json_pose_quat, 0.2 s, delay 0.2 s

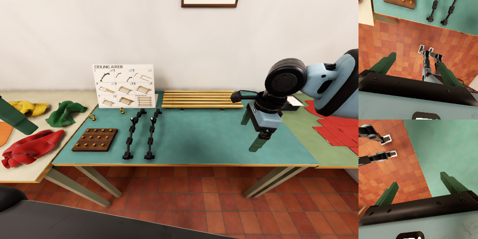R 473 -194 233, 0 0 -100, 100 -1 0, 110. L 280 384 386, 3 -9 -100, 9 -99 9, 110. Base. Head 8 44. Camera 172 11 563, 71 10 -69, 14 -99 0
{"right": {"position": [0.473, -0.194, 0.233], "rotation": [0.002, -0.711, -0.703, 0.000], "gripper": 0.110}, "left": {"position": [0.280, 0.384, 0.386], "rotation": [0.043, 0.998, 0.045, 0.011], "gripper": 0.110}, "base": [0.000, 0.000, 0.000], "head": [0.139, 0.767]}

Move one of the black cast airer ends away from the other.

{"left": {"position": [0.287, 0.395, 0.359], "rotation": [0.097, 0.991, 0.087, 0.017]}, "head": [0.142, 0.765]}
